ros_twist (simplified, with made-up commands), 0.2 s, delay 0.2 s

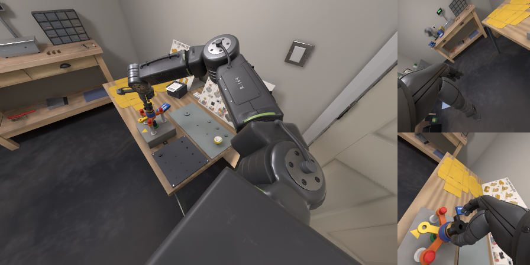R 652 -288 198, 0 0 -100, 87 -50 0, 54, tips 13 5 104, 19 71 105, 6 71 105, -9 35 52, -18 34 48. L 501 202 342, 0 0 -100, -100 0 0, 81, tips 13 10 103, 18 -89 104, 3 -90 105, -11 -90 102, -24 -88 86. Base. Head -48 49. Camera 107 -58 595, 44 -49 -75, -74 -67 0

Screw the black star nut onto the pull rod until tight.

right_twist: {linear: {x: 0.085, y: -0.028, z: -0.004}, angular: {x: 0.00, y: 0.00, z: 0.00}}
right_gripper: {position: 0.041}
right_thumb: {thumb_x: 0.001, thumb_y: 0.007, thumb_z: -0.002}
right_index: {index_x: 0.000, index_y: 0.000, index_z: 0.000}
right_middle: {middle_x: 0.000, middle_y: 0.000, middle_z: 0.000}
right_ring: {ring_x: 0.000, ring_y: 0.000, ring_z: 0.000}
right_little: {little_x: 0.000, little_y: 0.000, little_z: 0.000}
left_twist: {linear: {x: 0.000, y: 0.000, z: 0.000}, angular: {x: 0.00, y: 0.00, z: 0.00}}
left_gripper: {position: 0.081}
left_thumb: {thumb_x: 0.000, thumb_y: 0.000, thumb_z: 0.000}
left_index: {index_x: 0.000, index_y: 0.000, index_z: 0.000}
left_middle: {middle_x: 0.000, middle_y: 0.000, middle_z: 0.000}
left_ring: {ring_x: 0.000, ring_y: 0.000, ring_z: 0.000}
left_little: {little_x: 0.000, little_y: 0.000, little_z: 0.000}
cmd_vel: {linear: {x: 0.000, y: 0.000}, angular: {z: 0.00}}
head: {pan: 0.00, tilt: 0.00}
